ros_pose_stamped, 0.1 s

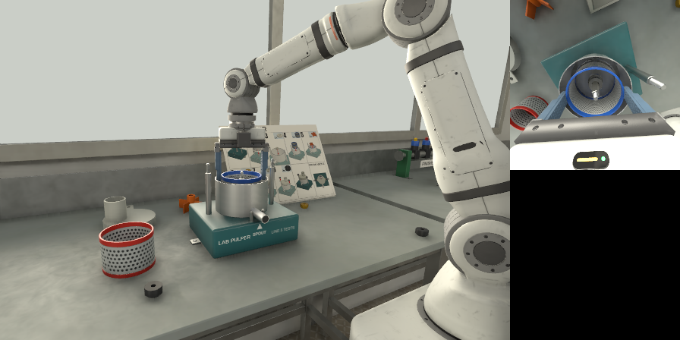R 495 254 160, 0 0 -100, -30 -95 0, 103. Camera -162 568 332, 86 -46 -21, -47 -88 2
pose: {position: {x: 0.4950, y: 0.2537, z: 0.1604}, orientation: {x: -0.988, y: 0.154, z: 0.002, w: 0.001}}
gripper: {position: 0.1029}

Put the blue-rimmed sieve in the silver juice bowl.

pose: {position: {x: 0.4943, y: 0.2531, z: 0.1532}, orientation: {x: -0.988, y: 0.152, z: 0.001, w: 0.002}}
gripper: {position: 0.0999}
